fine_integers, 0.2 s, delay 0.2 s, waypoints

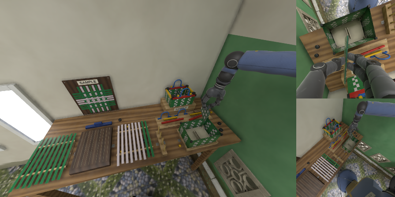R 697 -441 286, 0 4 -100, 17 99 4, 0, tips 0 -11 176, 15 12 178, -15 12 178. Base. Camera 141 -6 826, 76 3 -65, 4 -100 -1
69744,-44052,28585,-2600,-31281,-604,16,0,-1061,17634,1517,1191,17787,-1517,1218,17787,0,0,0

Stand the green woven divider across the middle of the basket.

62239,-41030,27408,2229,-31215,-821,0,0,814,16716,1517,-267,17161,-1517,-236,17163,-21,60,-4
